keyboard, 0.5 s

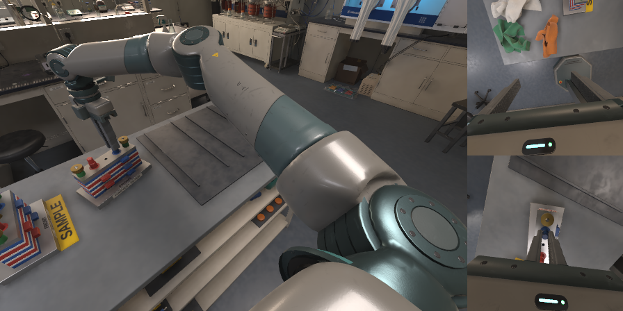R -396 429 521, 0 100 0, 86 0 -51, 15. L -500 190 -102, 1 100 0, 73 -1 69, 128. Base. Head -43 42. Camera 570, 0 68 74, 100 0 0

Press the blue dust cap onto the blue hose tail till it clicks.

R> w1 x8
